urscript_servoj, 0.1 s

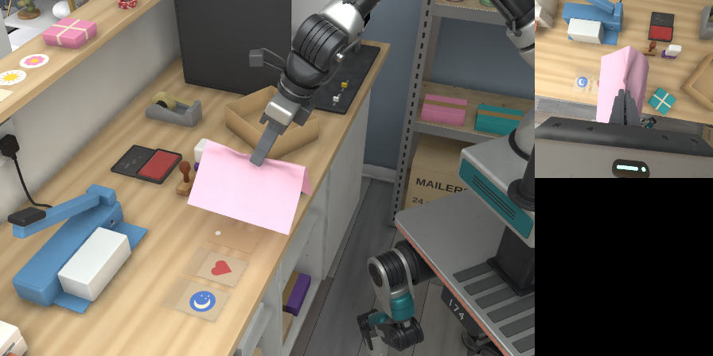R joints -35 45 67 96 113 -57 77, 171 592 1073, 21 34 -91, 72 -69 -9, 2. Torso joints 243. Camera -665 906 1772, 71 -28 -65, -39 -92 -2
servoj([-0.6066, 0.7780, 1.1672, 1.6782, 1.9793, -0.9969, 1.3500])
rq_move(251)
set_torso([0.243])

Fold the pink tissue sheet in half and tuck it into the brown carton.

servoj([-0.4127, 0.7661, 1.1804, 1.7497, 1.9729, -0.8203, 1.4204])
rq_move(247)
